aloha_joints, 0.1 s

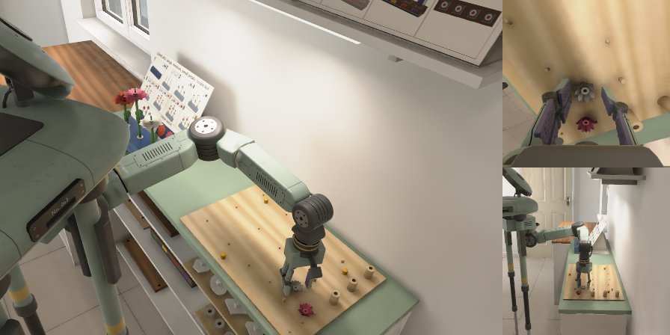R joints 34 104 93 91 76 86 25, 319 -544 37, 0 0 -100, 51 -86 0, 50. Torso joints 611. Base. Camera -362 -563 878, 78 19 -59, 29 -95 7
[0.601, 1.814, 1.626, 1.583, 1.328, 1.509, 0.436, 0.42, 0.611, 0.000, 0.000, 0.000]

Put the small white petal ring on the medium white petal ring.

[0.608, 1.815, 1.630, 1.575, 1.326, 1.517, 0.437, 0.28, 0.611, 0.000, 0.000, 0.000]
